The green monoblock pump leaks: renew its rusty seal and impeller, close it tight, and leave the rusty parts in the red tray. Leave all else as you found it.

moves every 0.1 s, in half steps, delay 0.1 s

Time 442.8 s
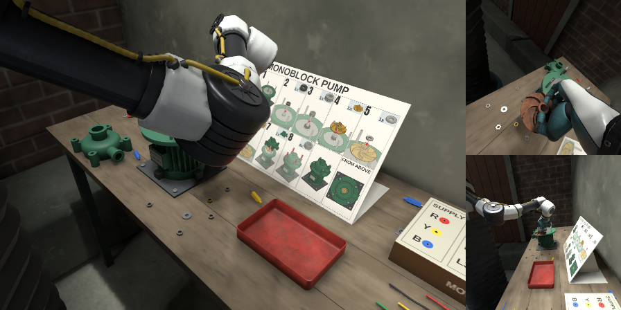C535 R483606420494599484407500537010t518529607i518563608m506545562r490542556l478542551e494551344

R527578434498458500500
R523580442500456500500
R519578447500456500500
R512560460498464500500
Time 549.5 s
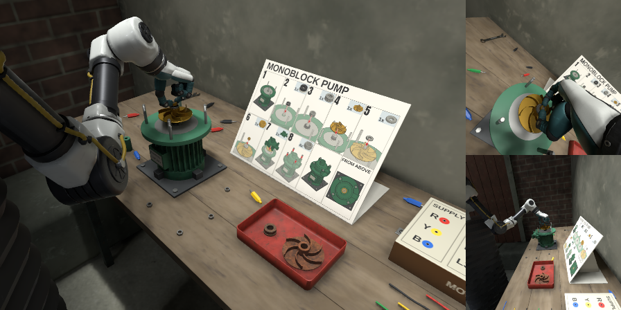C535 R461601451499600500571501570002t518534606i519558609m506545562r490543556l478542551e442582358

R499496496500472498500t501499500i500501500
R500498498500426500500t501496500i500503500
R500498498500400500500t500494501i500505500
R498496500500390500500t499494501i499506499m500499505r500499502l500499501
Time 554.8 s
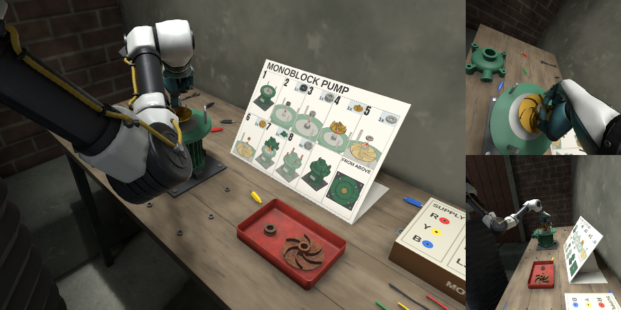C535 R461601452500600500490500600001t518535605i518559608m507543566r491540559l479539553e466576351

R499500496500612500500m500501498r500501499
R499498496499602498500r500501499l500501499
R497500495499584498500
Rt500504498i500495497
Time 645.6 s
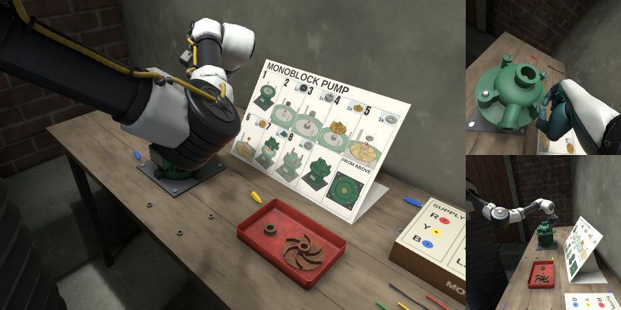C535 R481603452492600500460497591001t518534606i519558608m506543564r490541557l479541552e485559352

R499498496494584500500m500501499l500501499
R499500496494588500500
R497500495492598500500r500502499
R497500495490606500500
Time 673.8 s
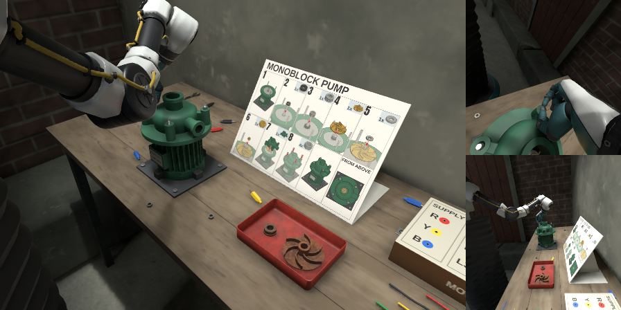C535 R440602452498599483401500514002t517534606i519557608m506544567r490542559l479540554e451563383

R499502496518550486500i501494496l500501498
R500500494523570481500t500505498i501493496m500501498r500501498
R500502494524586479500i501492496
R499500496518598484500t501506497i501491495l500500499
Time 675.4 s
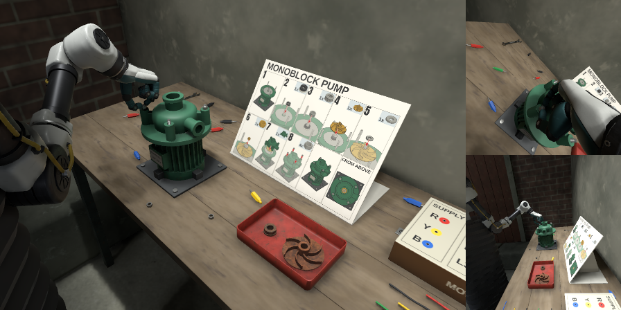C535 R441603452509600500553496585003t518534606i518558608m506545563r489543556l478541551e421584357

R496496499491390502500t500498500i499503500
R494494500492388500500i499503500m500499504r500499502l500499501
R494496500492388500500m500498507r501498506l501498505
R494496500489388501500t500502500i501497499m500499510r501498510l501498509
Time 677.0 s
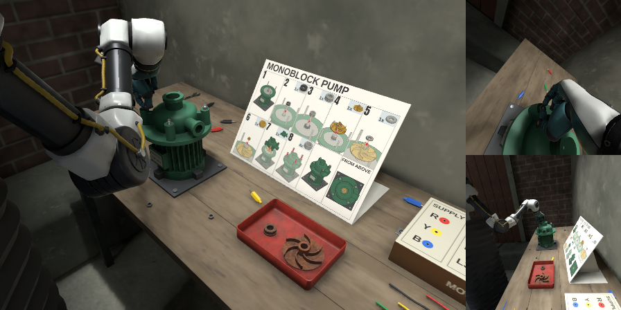C535 R441603452508600499451505587002t518535605i518559608m507544568r490540561l479540555e448581358

R499498496511608499500t501505498i502491495m500500497r500501497l500500498
R499498496509610498500m500500497l500501498
R497498495509604498500t500507498i501490495r500501498l500501498
R497498495507586498500m500501498r500501498
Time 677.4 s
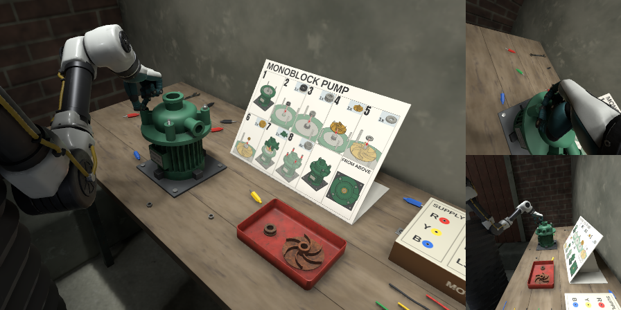C535 R442603452508600500529498596002t518535605i519559608m507544565r490541558l479540553e427585355

R497498495505562497500l500501499
R499500496502534499500r500501499
hold
hold
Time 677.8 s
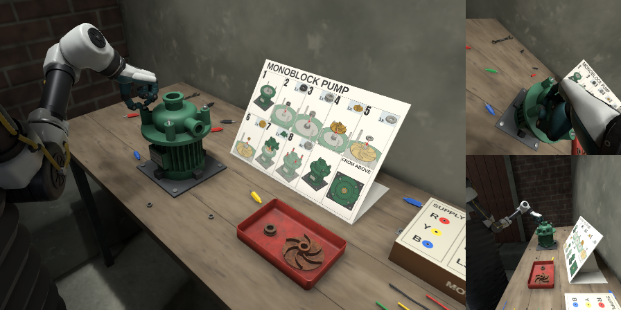C535 R441602452508600500569494572002t518535606i518558608m507545563r490542556l478541551e417583358

R499496498500500500500
hold
hold
hold
Ri502490494r499501499
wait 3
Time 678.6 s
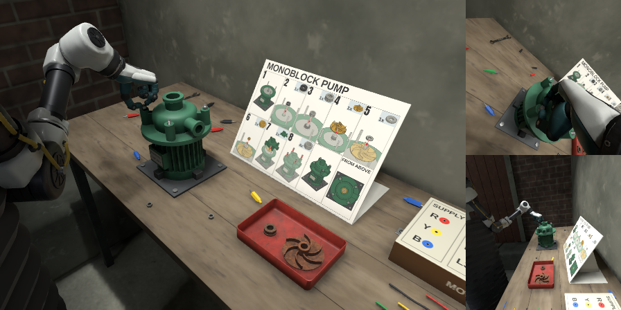C535 R441602452508600500569494572002t518534606i518558608m507545563r490543556l478541551e417583359

hold
R499498498496474499500t500505498i501494496
R499500498494446499500t500501500i500499500
R499502498494422500500t500498500i500502500
R498502500492404500500t500496500i500504500
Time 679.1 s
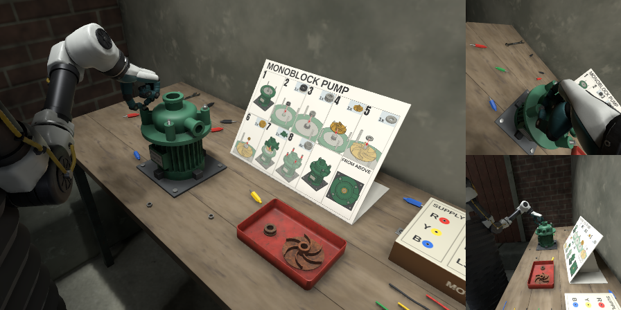C535 R441603452509600499549496587002t518534606i518558608m507545563r490543556l478541551e420584357

R498500500492394500500t500494502i499505500
R498496501492390500500t500497500
R496494501491390502500i500503500m500499502r500499502l500500502
R496494501489388501500m500499506r500498504
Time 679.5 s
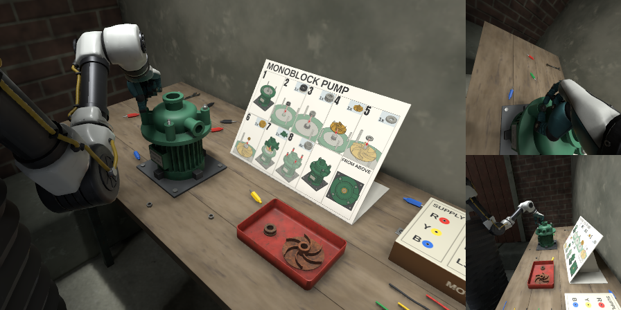C535 R441603452510600499475503597010t518530607i518564608m507545563r490543556l478541551e439584355

R496494499489386501500t500505500i501494499m500499511r500498510l501498508
R496496499489382503500t499505500i500494499
R496494499491392504500i500495500
R496494501493416504500i500501500
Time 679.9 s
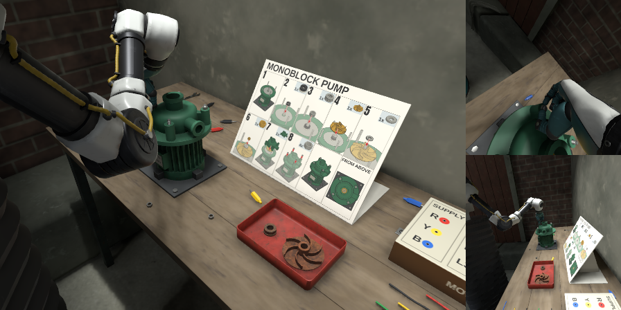C535 R441603452510600499412509546003t518533606i518560608m507543573r490540565l479539559e453575366

R496494499t500500499i500497498
R498494500502512500500t500503497i501494496m500500497r500500497l500500498
R499496498506562500500t500505497i501493497
R501496496509596498500t501504498i501495498m500500497r500500497l501500497
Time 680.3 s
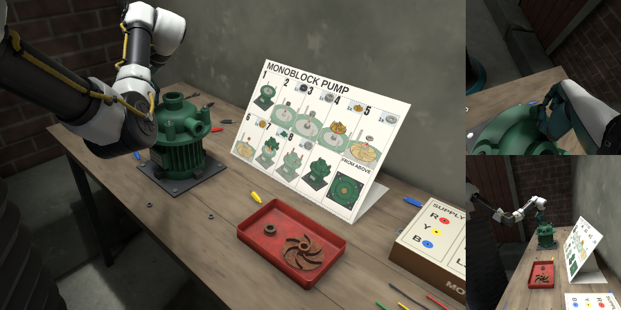C535 R441603452509600500406509532002t518533605i518559607m507544572r490541564l478539558e452571373

R501498496510612500500t501506498i501493497m500500497r500500497
R501498496510614500500i502492497m500500497l501501498
R499498496511612499500t501507498i502491496m500500497r500500497l500500498
R499498496511610499500t500507497i502490495m500500497l500500498
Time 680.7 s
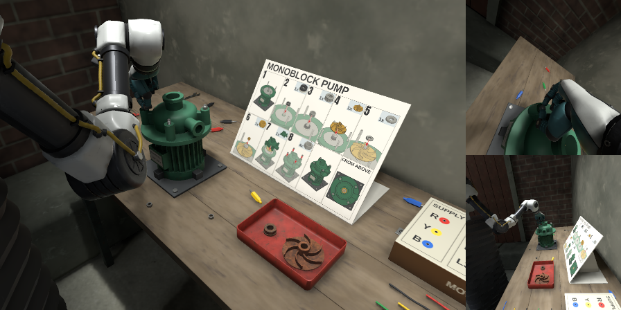C535 R441603452508600499457504590002t518534605i519559608m507544568r490541561l479540555e449580359

R497500495509608498500t500508497i501489494m500500497r500501497l500500498
R497500495509610498500m500500497l500501498
R497500495509606498500r500501498l500501498
R499500496507590498500m500501498r500501498l500501498
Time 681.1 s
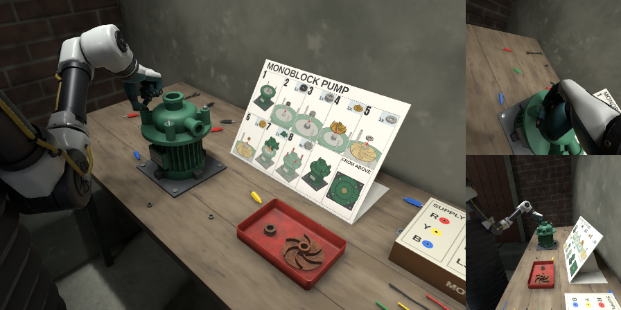C535 R441603452508600500534497594001t518535605i518559609m507544565r490541558l478541553e428585355

R499500496505566497500t500505498i502491495
R499500498500514498500t500502499i501497498m500500501r500500501l500500501
R499500498496462499500t500499500i500501500
R500500498492422500500t500497501i499504500
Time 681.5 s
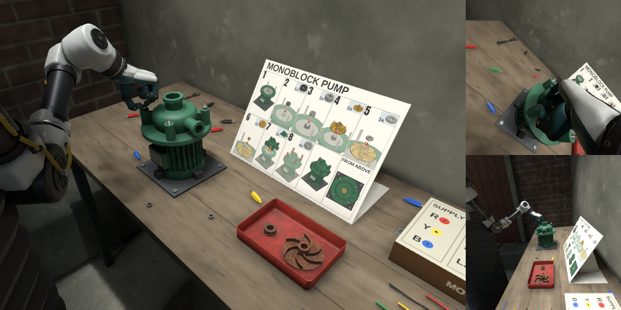C535 R441603452508600500560495580002t518535605i518559609m507544564r490542558l478541552e419584358

R498500500490400500500t500495501i499505500
R496498501492390500500t500496500
R496494501492388500500t500498500i500503500m500499503r500500502l501499502
R496494501489390501500i500501499m500500506r500499505l501498503
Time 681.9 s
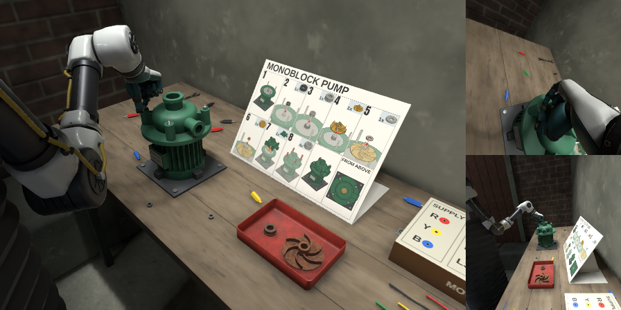C535 R442603452509600500493501600008t518530606i518564609m507544565r490542558l478541553e434585355

R496496501489386501500i500498499m499500509l501498506
R496496501489386501500t500505500i501494499r500499506
R496494501489382501500l500500503
R496494501491396504500i501495500m500500501r500500502
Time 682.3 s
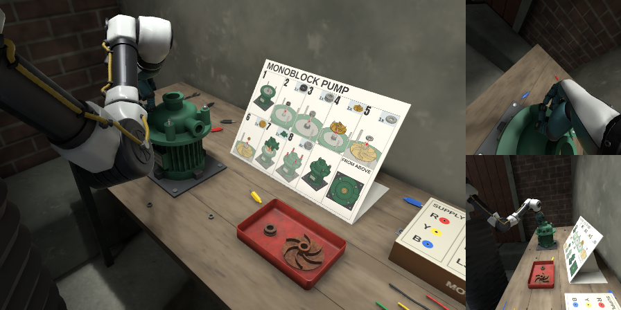C535 R441603452510599499422509562005t518532606i518561608m506543574r490540565l479539559e452578362

R496494499493418504500t500499500i499500500
R497494497497462503500t499501498i500497498m500500499r500500499
R499496498502516500500t500504497i501494496m500500497r500500497l501500497
R500496498506566500500t500504498i501495498m500500497
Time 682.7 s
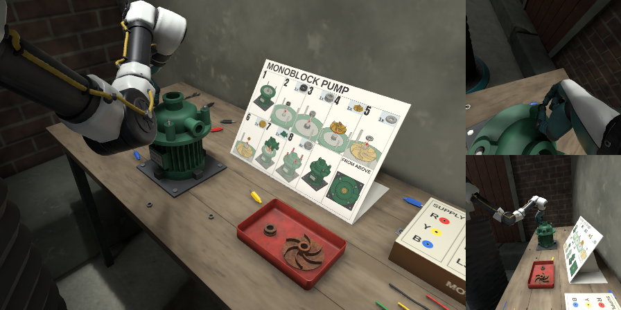C535 R441603452509600500403508523003t518533606i518559607m506543574r490540566l479539559e452570374

R501496496509598498500t500504499i501494498m500500497r500500497
R501498496510612500500t500505499m500500497r500500497l500500497
R501498496510614500500t500505498i501492496m500500497
R501498496511614499500t501506498i502491496m500500497r500500497l500501498
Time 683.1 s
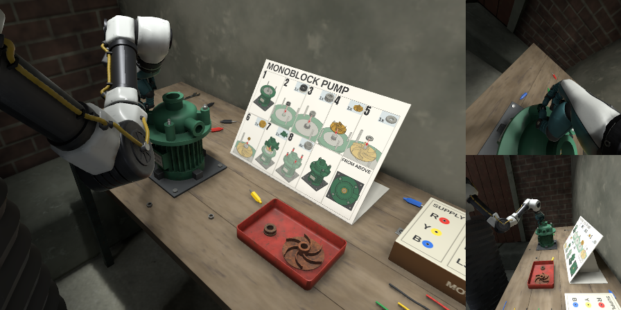C535 R441603452508600499441505581001t518535605i518559608m506543569r490540561l479539555e452578361

R500498498509610498500t501506498i502490495m500500497l501501498
R499498496509610498500t501507497i502489494m500500497r500501498
R499500496509608498500t500508497m500500497r500501498l500501498
R500500494509606496500
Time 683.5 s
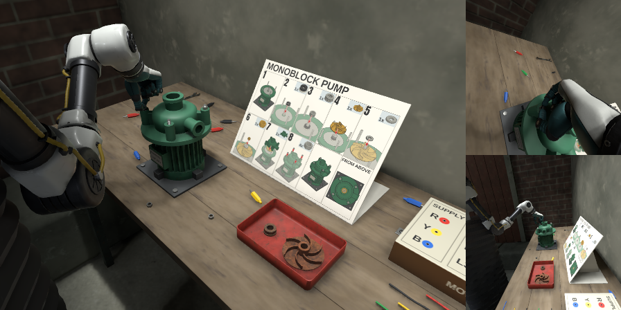C535 R441603452508600500517499599001t518535606i518558609m506543566r490541559l479540553e433585355

R499500496507590496500m500501498r499501498
R499500496505558497500t500505498i502492496m500501499r500501499
R499500496500508498500t500502500i500498499m500500501r500500501
R500500498494460499500t501499500i500501500
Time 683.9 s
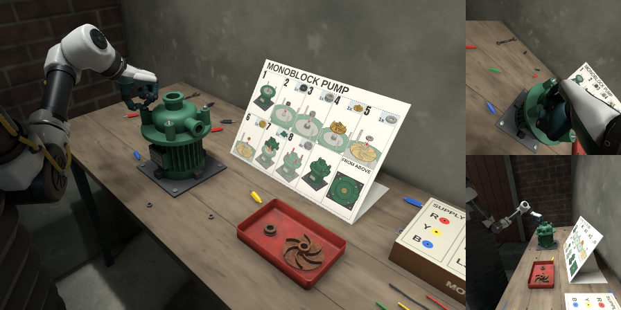C535 R441603452509600500565494576001t518535606i519558609m506544563r490542557l479541552e418584358

R500500498492420500500t500496500i499504500
R498500500490396500500t500494501i499505500
R496498499490388500500t500496501
R496494501491388502500t500499500i500503500m500500501l500499501
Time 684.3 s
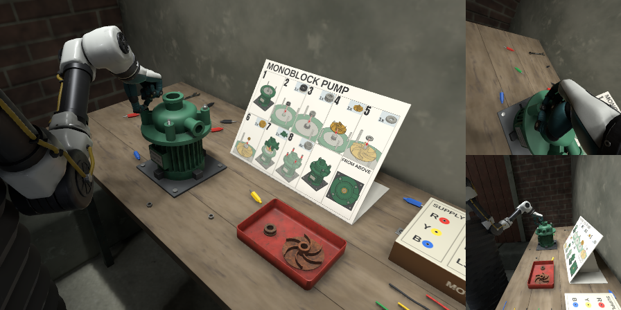C535 R442603452509600499511500599008t518530606i518563609m506544565r490541558l479541552e429585355

R494496500491388502500i500502499m500499505r500500503l500499504
R494496500489384501500t499502500i501496499m500500509r500499508l500499507
R496496501489382501500t499505500i501494499
R496494501489382501500
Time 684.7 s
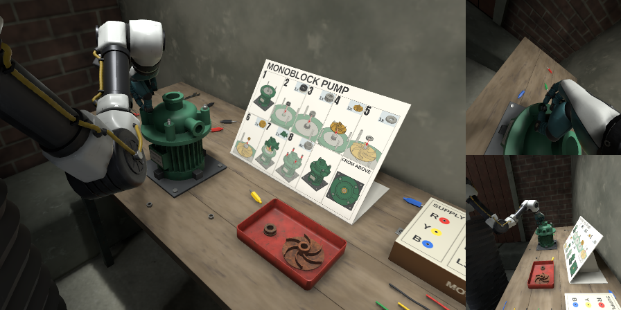C535 R441604452510600499435507576007t518531606i518562608m506543572r490540564l478539557e449580359

R496494501491396504500
R496494499493418504500t500498500i500499500
R496494499497448503500t500501498i500496498m500500499r500500499
Rt500505497i501493496m500500497r500500497l501500497
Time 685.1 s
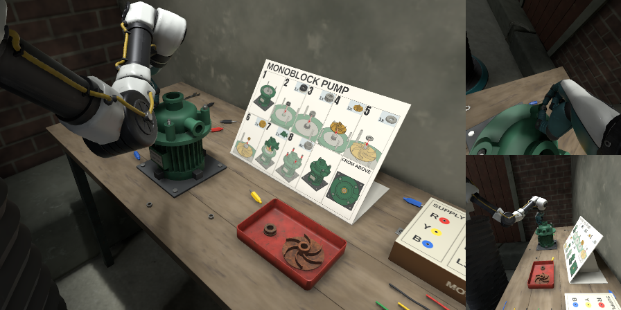C535 R441603452509600500402509519004t518533606i518559608m506544574r490540566l478539559e452570373

R497494497500496500500t500507497i501493496
Rt500503499i500496499m500500497r500500497
Ri501497499m500500497r500500497l501500498
R499496498500518500500m500500497r500500497l500500498
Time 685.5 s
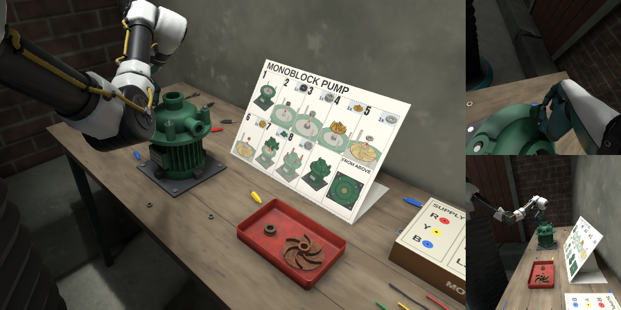C535 R441603452509600500401508514002t517534606i518558608m506544570r490540563l479539556e451569376

R500498498502542499500m500500497r500500497l500500498
R500498498507572498500i500496498m500500497r500500497l500500498
R500498498511600499500t501503498m500500497l500501498
R501498496511614499500t501504498i501494497m500500497r500501498
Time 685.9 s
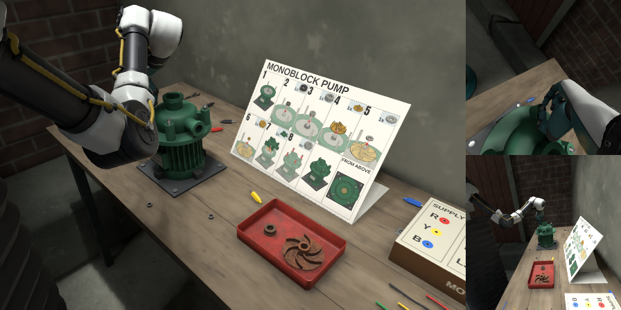C535 R441603452509600499414508551002t518534606i518558608m506544566r491540559l479540553e453573369

R501498496511616499500t501505497l500501499
R501498496511612499500t501506497i502492495m500501498r499501499l500501499
R499498496511610499500t501507497i502491495r499501499l500501499
R499498496511608499500l500501499
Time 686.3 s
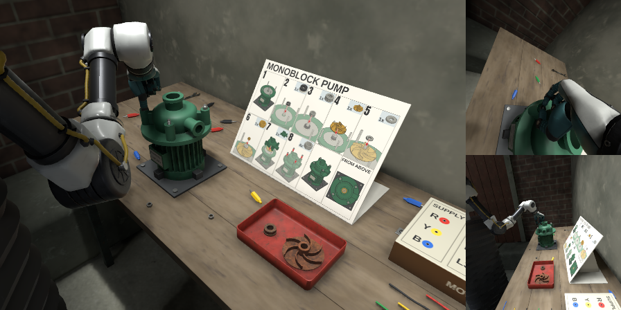C535 R441603452508600499480503598002t518535605i519559608m506544563r490541557l478541552e443583357

R499498496511610499500t500508497i501489494r500501499
R499498496509606496500r500501499
R499498496507586496500
R499498496505550497500t500505498i501493496
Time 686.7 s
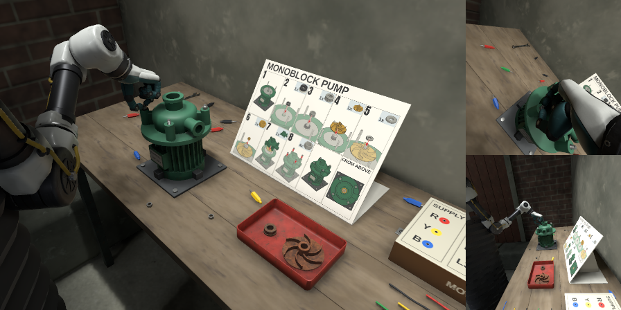C535 R441603452508600500554496584002t518535605i518558609m506545563r490542556l478542551e422585356

R499498496499498498500t501501499i501499499
R500500498494450499500t501498500i501502500
R500500498492414500500t500496501i500504500
R498498500491394502500t499495500i500505500
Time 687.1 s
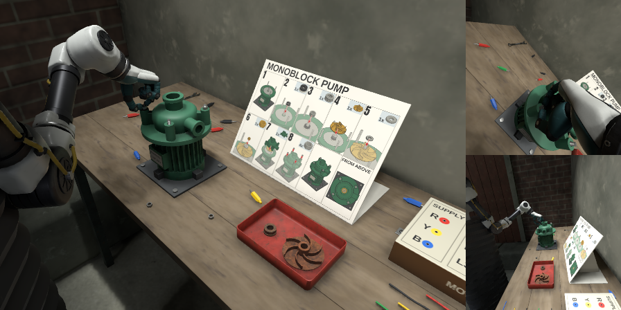C535 R442603452509600499545497589004t519534605i519560608m506545563r490542556l478542551e421585356

R496496501491390502500t500498500
R495494503491388502500i500502500m500500501r500499501l500500501
R494494500489386501500t500500501m500499505r500499504l500498504
R494496500489386501500t499504501i499495500m500499511r500498510l501497508
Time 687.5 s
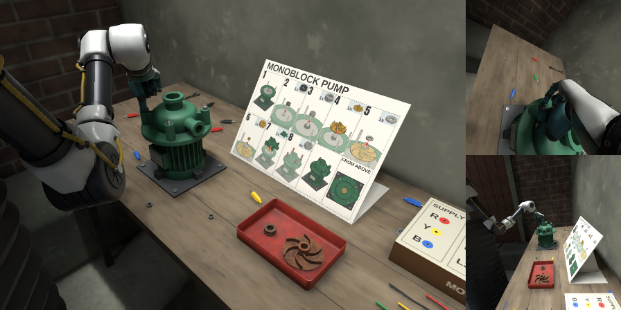C535 R442604452509600499468504595009t518530606i519564608m506545564r490541557l478542552e441583356

R494496500491382502500l501498507
R496494499491384504500t499504500i500495500r500500505
R496494499491400504500t500499500i500499500
R496494499493428502500t500501498i501497498r500500499
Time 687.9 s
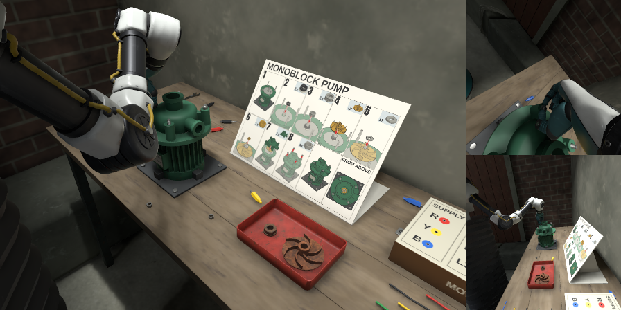C535 R441603452510600499409509540003t518534607i518560609m506544574r490540566l479539559e453574368

R496496499500478502500t500505497i501493496m500500497r500500497l500500497
R499496498504532501500t501508496i502492495l501500497
R501496496506576500500t501507497i501494496m500500497r500500497
R501498496509604498500t501508497i502491496m500500497r500500497l501501498
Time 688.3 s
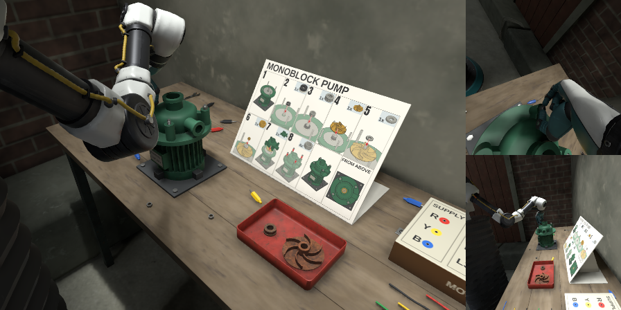C535 R441603453509600500408509537002t518534605i519558607m506544571r490540563l479539557e453571372

R499498496511614499500t501508497m500500497l500500498
R499498496512616501500m500500497r500500497l500500498
R499498496512612501500i501490495m500500497r500500497l500500498
R497500495511610499500
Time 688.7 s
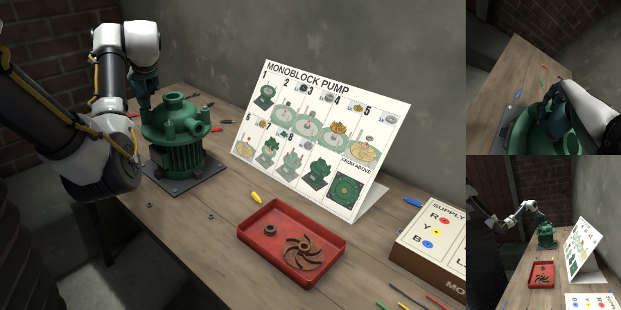C535 R441603452508600499464503593001t518535605i519558608m507544567r490540560l479540554e447581358

R497500495509612498500i501490494m500500497r500501498l500501498
R499500496509614498500
R499500496509602498500
R497500495507582498500m500501498r500501499l500501499
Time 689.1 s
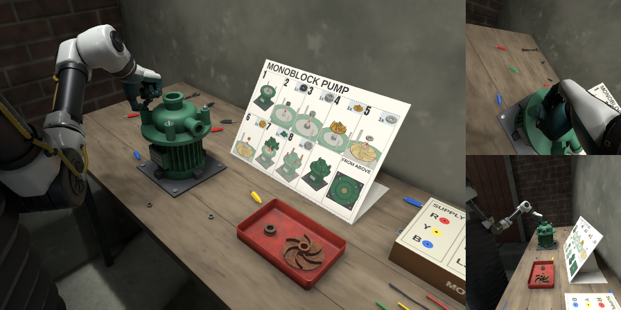C535 R442603452508600499542497591001t518535605i518558609m507544564r490541558l479541552e426585356

Rt500504499i501495497m500501499
R499498498500490498500t500500501i500499500m500500501r500500501l500500501
R498500500496442499500t500497501i500502500r500499501l500499501
R498500500492408500500t500495501i499504500
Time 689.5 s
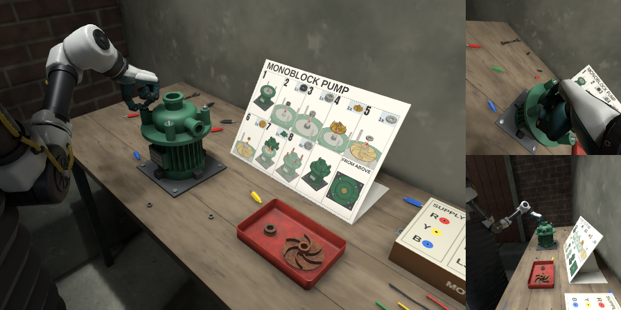C535 R441603452509600500556495583002t518534606i518559609m507544564r490541558l478541552e419584357

R498498500490392500500t500495501i499505500
R498494501492390500500t500498500
R496496501491388502500t500500499
R494496500491388502500i500502500m500499501r500500501l501500501
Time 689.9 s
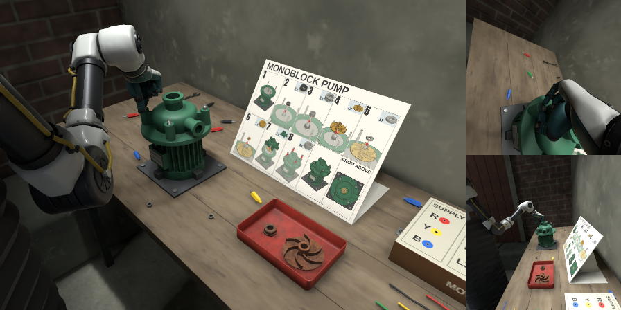C535 R442604452510600499483502598009t518530606i517564609m507544565r490540558l478540553e437585355

R496494501489386501500t500505500i501494499m500499510r500500508l501499507
R496494501489384503500t500504501i501498499
R496494499489386503500i500499499l500499505
R497494497491406504500t500498500i501497498
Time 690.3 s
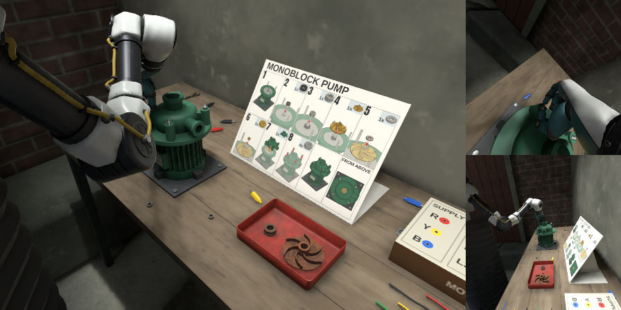C535 R441604452510600499416509553005t518533606i518564609m507543574r491540565l479539559e452576365

R496494499495438503500t500501499i501494498m500501499r500500499l500500499
R496496499500492502500t500504497i501492497m500500497r500500497l500500497
R499496498504542499500t500508496i501491496m500500497l501500497
R501496496506584500500t500506497i500496498m500500497r500500497l501501497
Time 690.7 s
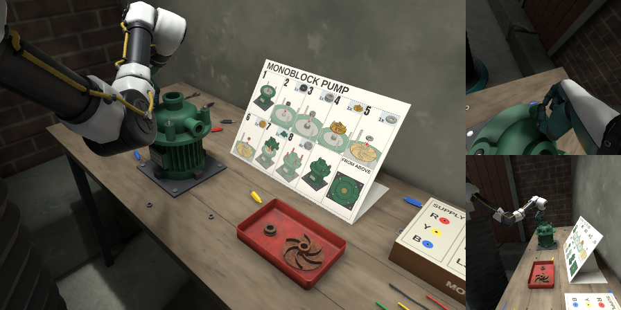C535 R441603453509600499404509528002t518533606i519558607m507543572r491540564l479539558e452570374

R501496496510606500500t501507497i501494497m500500497r499500497
R499498496511614499500t501507497i502492496m500500497l500500498
R499498496511616499500t501507497i502491496m500500497r500500497l500500498
R499498496511614499500i502490495m500500497l500500498
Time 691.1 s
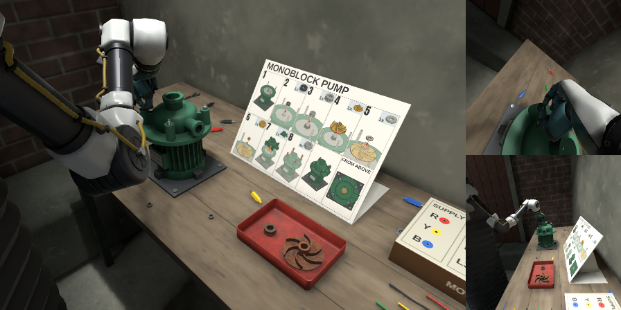C535 R441603452509600499449505586001t518535605i519559607m507543568r490540561l479540555e450579360

R497498495511612499500t500507497m500500497r500501497l500501498
R497498495511610499500m500500497l500501498
R497500495511610499500
R497498495509598498500m500501498r500501498l500501499
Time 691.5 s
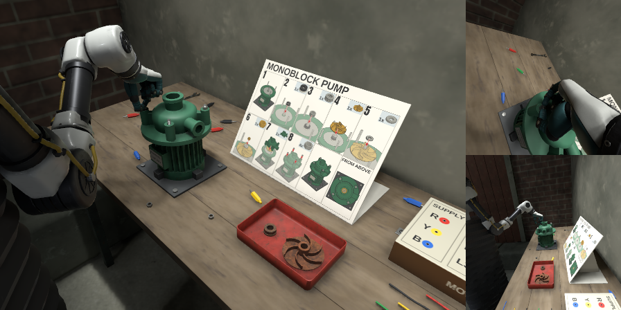C535 R442603452508600499527498596001t518535605i519559608m507544565r490541558l478541552e430585355

R497498497507578498500
R499498498505548497500
Rm500501499r499502499
R499498498500506498500
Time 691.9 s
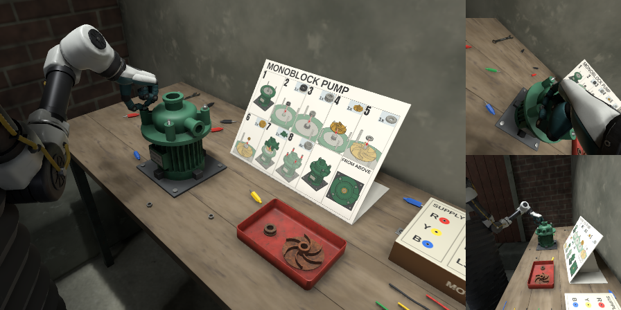C535 R441603451509600500569494573002t518535605i519559608m507545563r490542556l478542551e418584358

hold
hold
R498498500498474501500t500506498
R498498500494446500500t500503499i500496497
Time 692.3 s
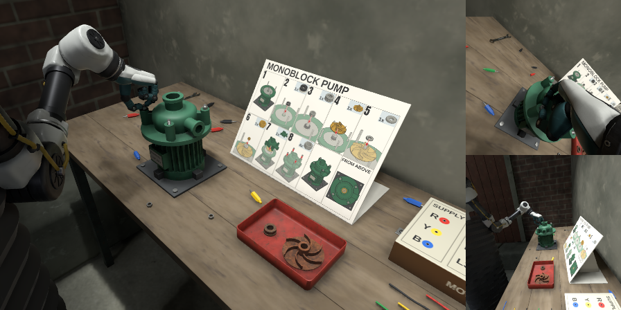C535 R441603451509600500568494573002t518535605i519559608m507545562r489543556l478542551e417583358

R500498500492418500500t500499500i500501500
R500500500492400500500t500497500i500503500
R498498501492392500500t500495500i500505500
R496496501491390502500
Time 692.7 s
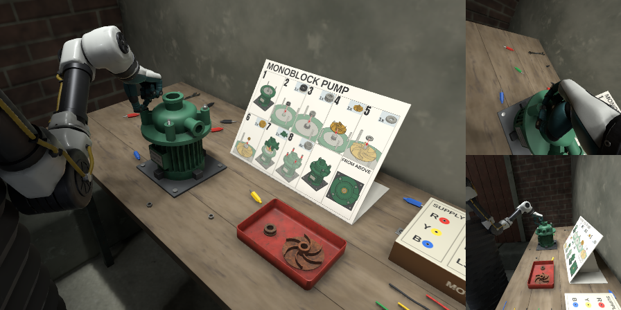C535 R442604452509600499512500599005t518533605i519561608m507545562r489543556l478542551e429585355

R496496501491390502500t500499500i500503500m500500501r500499501l500500501
R496494499491388502500t499500501i499499500m500498508r500498504l501498506
R496494501489386501500t500504501i500495500m500498512r501497510l501497508
R496494501489384503500t500504501i499499500
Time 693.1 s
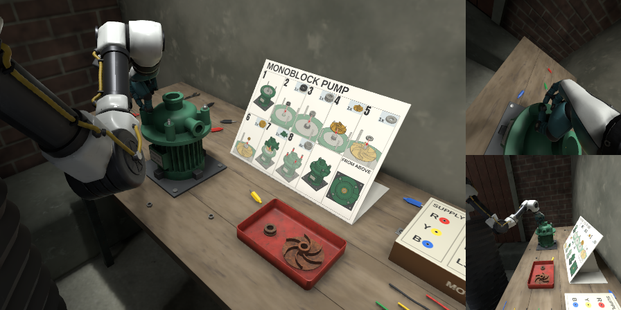C535 R441604452510599500437507577008t517531606i518564608m507544567r490541559l478540555e449580359

R496494499491396504500i500500499
R499494498493418502500t500499500i501497499
R499494498496462501500t500502498i501494498m500500499r500500499l500501499
R499496498500516500500t500505497i501491496m500500497r500500497l501500497
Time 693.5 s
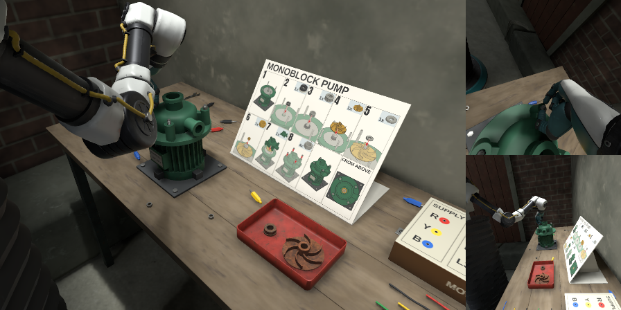C535 R441604452509600500402509520005t518533606i518563608m507543574r491540566l479539559e452571373

R500498498506566500500t500504498i501495497l501500497
R501498496508598500500t500502499i500498499m500500497r500500497l501500497
R501496496510614500500t500503499m500500497r500500497
R499498498511616499500t501504499i501495498m500500497l500501498
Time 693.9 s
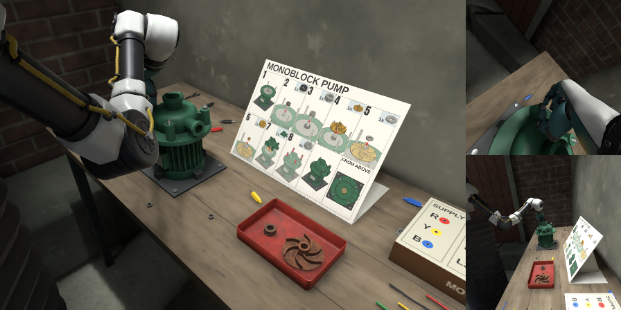C535 R441603452509600499425507566003t517534605i518560607m507543571r491540562l479539556e453575365

R499498498511614499500t501505499i501493498m500500497r499501498
R499498498511610499500t501506498i501493498m500500497l500501498
R501498496511612499500t501507497i501493497m500500497r500501498
R501498496511614497500t501508496i501492496m500501498r500501498l500501498
